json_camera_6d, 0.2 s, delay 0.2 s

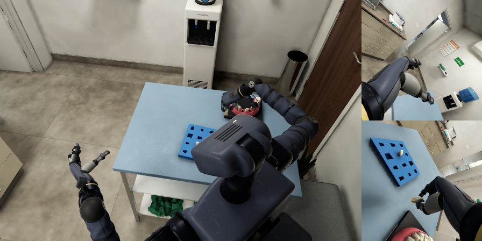R 248 -58 1409, -3 48 88, -99 9 -8, 5, tips 15 32 124, 16 60 125, 6 45 63, -11 42 56, -22 42 51. L -318 106 929, 25 -69 68, 97 16 -20, 96, tips 15 12 123, 21 -106 124, 4 -106 125, -13 -107 122, -28 -104 102. Base. Camera 1997, 1 -66 -75
{"right": {"position": [0.248, -0.058, 1.409], "rotation": [0.116, 0.872, -0.475, -0.993, 0.086, -0.085], "gripper": 0.005, "thumb": [0.015, 0.032, 0.124], "index": [0.016, 0.060, 0.125], "middle": [0.006, 0.045, 0.063], "ring": [-0.011, 0.042, 0.056], "little": [-0.022, 0.042, 0.051]}, "left": {"position": [-0.318, 0.106, 0.929], "rotation": [-0.026, -0.706, -0.708, 0.967, 0.161, -0.196], "gripper": 0.096, "thumb": [0.015, 0.012, 0.123], "index": [0.021, -0.106, 0.124], "middle": [0.004, -0.106, 0.125], "ring": [-0.013, -0.107, 0.122], "little": [-0.028, -0.104, 0.102]}, "base": [0.000, 0.000, 0.000]}

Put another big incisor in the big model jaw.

{"right": {"position": [0.293, -0.079, 1.417], "rotation": [-0.304, 0.840, -0.449, -0.950, -0.236, 0.203], "gripper": 0.000, "thumb": [0.017, 0.049, 0.118], "index": [0.019, 0.043, 0.118], "middle": [0.006, 0.045, 0.063], "ring": [-0.011, 0.043, 0.056], "little": [-0.022, 0.042, 0.051]}, "left": {"position": [-0.318, 0.106, 0.929], "rotation": [-0.027, -0.706, -0.708, 0.967, 0.160, -0.196], "gripper": 0.096, "thumb": [0.015, 0.012, 0.123], "index": [0.021, -0.106, 0.124], "middle": [0.004, -0.106, 0.125], "ring": [-0.013, -0.107, 0.122], "little": [-0.028, -0.104, 0.102]}, "base": [0.000, 0.000, 0.000]}
